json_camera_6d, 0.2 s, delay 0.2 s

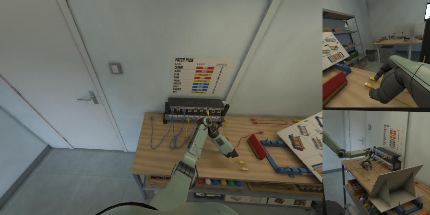R 466 280 724, 71 52 48, 10 59 -80, 17, tips 19 31 149, 20 81 150, 8 52 90, -14 48 79. Base. Head -43 41. Camera 782, 0 -75 -66
{"arm": {"position": [0.466, 0.280, 0.724], "rotation": [0.701, -0.613, -0.364, 0.102, 0.592, -0.800], "gripper": 0.017, "thumb": [0.019, 0.031, 0.149], "index": [0.020, 0.081, 0.150], "middle": [0.008, 0.052, 0.090], "ring": [-0.014, 0.048, 0.079]}, "base": [0.000, 0.000, 0.000], "head": [-0.744, 0.722]}

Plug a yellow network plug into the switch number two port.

{"arm": {"position": [0.474, 0.311, 0.732], "rotation": [0.729, -0.481, -0.488, -0.068, 0.658, -0.750], "gripper": 0.017, "thumb": [0.019, 0.031, 0.149], "index": [0.020, 0.081, 0.150], "middle": [0.008, 0.052, 0.090], "ring": [-0.014, 0.048, 0.079]}, "base": [0.000, 0.000, 0.000], "head": [-0.742, 0.722]}
